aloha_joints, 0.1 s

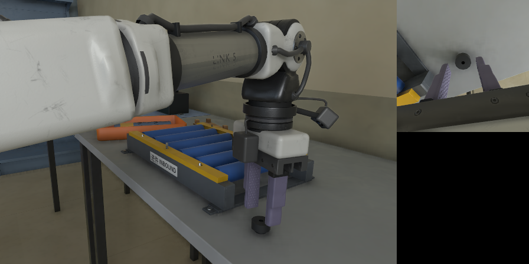R joints 92 94 -81 113 97 -97 -154, 603 -262 838, -1 -1 -100, -8 -100 1, 44. Torso joints 504. Base. Camera 342 -560 1043, 45 86 -24, 89 -46 2
[1.613, 1.648, -1.417, 1.977, 1.698, -1.691, -2.684, 0.40, 0.504, 0.000, 0.000, 0.000]

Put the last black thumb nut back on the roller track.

[1.615, 1.622, -1.442, 1.987, 1.665, -1.677, -2.725, 0.40, 0.504, 0.000, 0.000, 0.000]
